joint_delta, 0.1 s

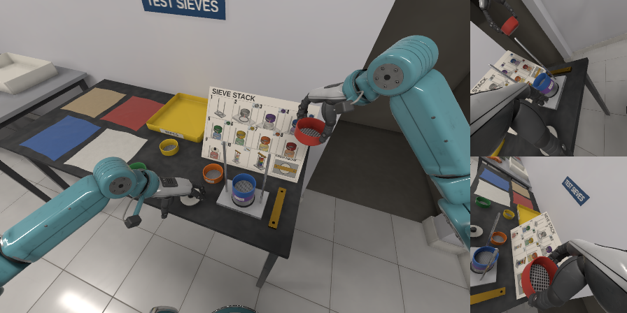R joints 54 34 -30 109 49 -95 19, 517 -197 1117, 0 0 -100, 92 39 0, 73, tips 17 5 124, 21 93 126, 5 92 125. L joints 26 42 -40 113 56 -64 -16, 403 150 918, 0 0 -100, -51 86 0, 96, tips 15 12 123, 21 -106 124, 4 -106 125. Torso joints 393. Base. Head 0 48. Camera 120 1 1448, 67 0 -74, 0 -100 0

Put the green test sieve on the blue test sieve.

R501499499499500499500486t501519499i500489501m500492499 L500500500500501501499500t500500500i500500500m500500500 B518558446
